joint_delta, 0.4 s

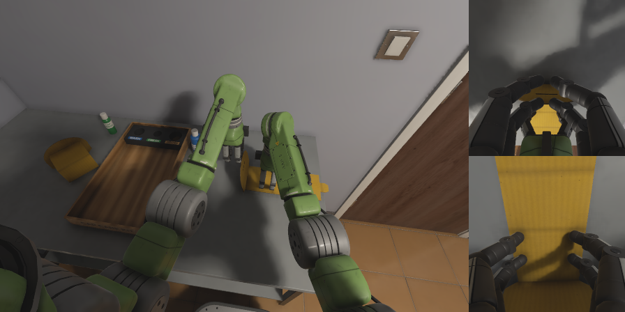R joints -17 15 52 37 131 133 -30, 576 -45 17, 0 0 -100, -100 3 0, 60, tips 18 -38 147, 18 38 147, -18 38 147, -18 -38 147. L joints -12 16 68 30 66 -151 -106, 578 77 116, 0 -5 -100, 100 -3 0, 7, tips 18 11 146, 18 -12 147, -18 -12 147, -18 11 147. Torso joints 631. Base. Camera 109 11 674, 64 9 -76, 14 -99 0

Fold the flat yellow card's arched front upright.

R500499493503504491506498t500500500i500499500m500499500r500499501 L496505491501488499499501i500500500m500500500r500500500 B500500500
